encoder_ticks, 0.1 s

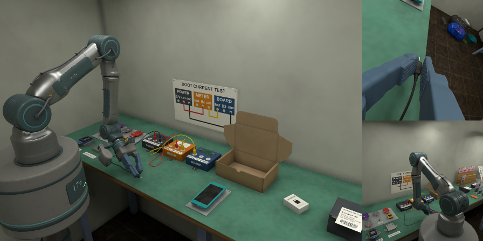R joints -58 60 132 -86 54 2, 358 143 917, 60 -57 -56, -59 -79 18, 10. Torso joints 334. Base. Camera 710 -890 1606, -13 91 -39, 99 11 -6
1389,2725,3549,1067,2667,2066,10,334,0,0,2048

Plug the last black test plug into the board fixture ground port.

1390,2709,3557,1071,2668,2057,0,334,0,0,2048
